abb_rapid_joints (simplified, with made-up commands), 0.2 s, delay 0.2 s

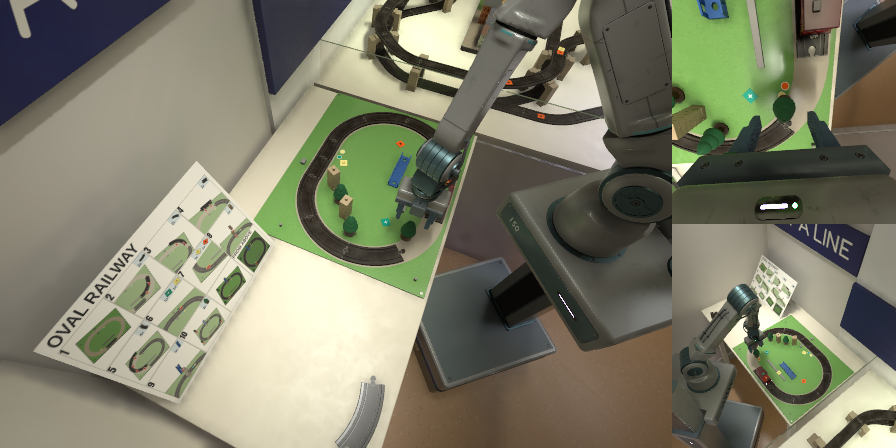R joints 59 39 33 135 117 -23 -21, 364 -175 897, 0 0 -100, -77 64 0, 64. Torso joints 613. Base. Camera 689 192 1617, -16 -48 -86, -96 28 2
MoveAbsJ [58.7,39.4,32.7,134.5,116.8,-22.9,-21.3], v10, fine, tool0;
g_MoveTo 64.5;
Set_torso [613.0];
Set_base [0.0,0.0,0.0];

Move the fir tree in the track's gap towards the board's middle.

MoveAbsJ [48.7,45.6,20.9,132.7,103.1,-15.4,-7.6], v300, fine, tool0;
